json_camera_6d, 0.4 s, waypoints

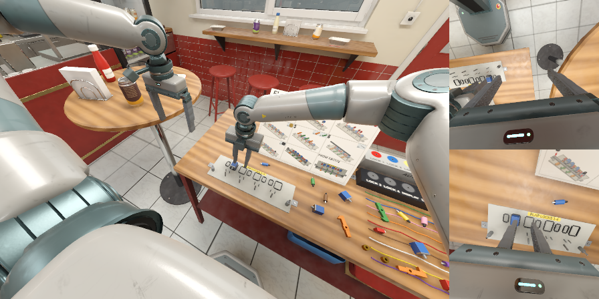R 69 53 643, 0 66 75, 90 33 -29, 38. L -177 -101 552, 0 67 74, -88 -35 32, 128. Base. Camera 574, 0 -67 -75
{"right": {"position": [0.069, 0.053, 0.643], "rotation": [0.433, -0.678, 0.595, 0.901, 0.325, -0.285], "gripper": 0.038}, "left": {"position": [-0.177, -0.101, 0.552], "rotation": [-0.477, 0.654, -0.587, -0.879, -0.354, 0.319], "gripper": 0.128}, "base": [0.000, 0.000, 0.000]}

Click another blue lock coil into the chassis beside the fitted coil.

{"right": {"position": [0.223, 0.083, 0.603], "rotation": [0.152, -0.739, 0.657, 0.988, 0.114, -0.100], "gripper": 0.038}, "left": {"position": [-0.176, -0.101, 0.552], "rotation": [-0.477, 0.653, -0.588, -0.879, -0.355, 0.318], "gripper": 0.128}, "base": [0.000, 0.000, 0.000]}
